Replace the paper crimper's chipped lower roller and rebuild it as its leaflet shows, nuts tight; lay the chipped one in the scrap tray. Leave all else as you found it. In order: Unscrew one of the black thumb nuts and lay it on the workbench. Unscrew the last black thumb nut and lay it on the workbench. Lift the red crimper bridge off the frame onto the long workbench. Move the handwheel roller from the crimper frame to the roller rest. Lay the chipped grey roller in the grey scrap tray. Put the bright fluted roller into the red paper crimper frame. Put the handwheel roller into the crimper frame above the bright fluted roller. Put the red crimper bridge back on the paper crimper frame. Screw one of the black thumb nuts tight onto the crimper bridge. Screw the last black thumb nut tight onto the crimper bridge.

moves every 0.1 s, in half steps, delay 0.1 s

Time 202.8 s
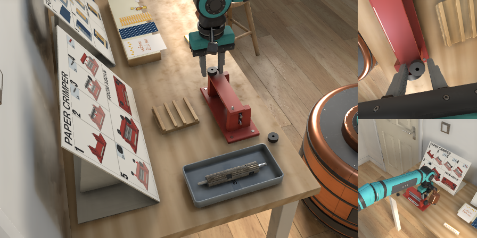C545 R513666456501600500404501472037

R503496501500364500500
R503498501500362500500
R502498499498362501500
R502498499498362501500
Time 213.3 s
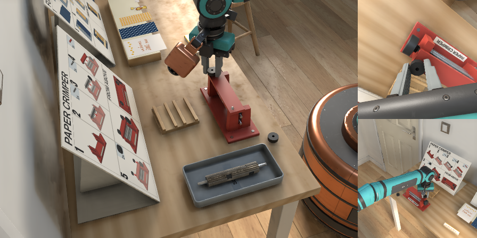C545 R513666456500600500583500444026

R503496501501638502500
R503496501501638502500
R502496499501636502500
R502496499500636500500
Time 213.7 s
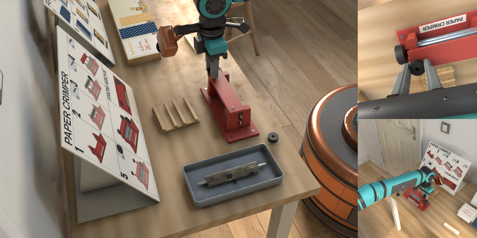C545 R513666456500600500516500401026

R502496499500636500500
R502496499500638500500
R502496499500638500500
R502496499500638500500
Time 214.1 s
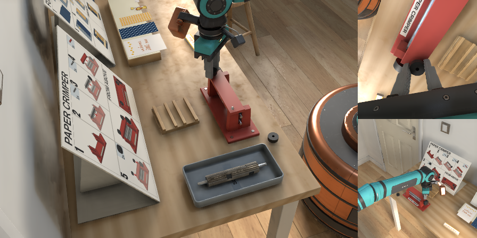C545 R513666456500600500440500420026

R502498499500638500500
R502498499499638498500
R502498499499638498500
R502498499499638498500
